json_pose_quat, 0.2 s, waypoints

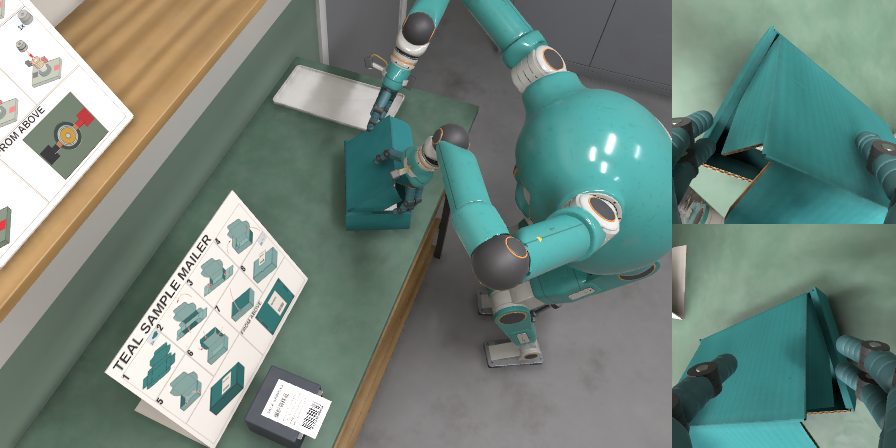R 511 -120 163, 41 33 -85, -23 -87 -45, 77, tips 0 -46 147, 12 48 148, -12 49 148. L 483 57 123, 47 -22 -85, 39 -81 43, 110, tips 0 65 145, 12 -62 147, -12 -62 146. Base. Camera 575 908 1199, 3 -57 -82, -100 1 -4
{"right": {"position": [0.511, -0.120, 0.163], "rotation": [0.204, -0.948, 0.160, -0.183], "gripper": 0.077, "thumb": [0.000, -0.046, 0.147], "index": [0.012, 0.048, 0.148], "middle": [-0.012, 0.049, 0.148]}, "left": {"position": [0.483, 0.057, 0.123], "rotation": [0.174, 0.930, 0.250, 0.207], "gripper": 0.110, "thumb": [0.000, 0.065, 0.145], "index": [0.012, -0.062, 0.147], "middle": [-0.012, -0.062, 0.146]}, "base": [0.000, 0.000, 0.000]}

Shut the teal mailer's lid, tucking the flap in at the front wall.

{"right": {"position": [0.555, -0.104, 0.177], "rotation": [0.241, -0.958, 0.019, -0.154], "gripper": 0.089, "thumb": [0.000, -0.054, 0.146], "index": [0.012, 0.052, 0.146], "middle": [-0.012, 0.052, 0.146]}, "left": {"position": [0.483, 0.058, 0.123], "rotation": [0.174, 0.930, 0.250, 0.206], "gripper": 0.108, "thumb": [0.000, 0.062, 0.146]}}
